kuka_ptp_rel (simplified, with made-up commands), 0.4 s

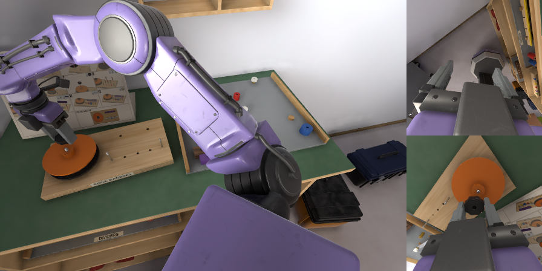R joints 130 9 23 67 -2 -81 -61, 616 -190 941, -1 0 -100, 97 23 -1, 44. L joints 165 -13 -11 120 35 -58 -6, 428 277 950, 0 0 -100, 0 -100 0, 94. Torso joints 673. Base. Head -62 51. Camera 86 -67 1384, 30 -56 -77, -88 -47 0

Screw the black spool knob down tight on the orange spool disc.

R: PTP_REL {A1 -1.35, A2 -0.10, A3 0.70, A4 -0.11, A5 -1.44, A6 1.40, A7 -3.39}
R: GRIP(34.5)
L: PTP_REL {A1 -0.07, A2 0.10, A3 -0.09, A4 -0.02, A5 -0.03, A6 0.04, A7 -0.10}
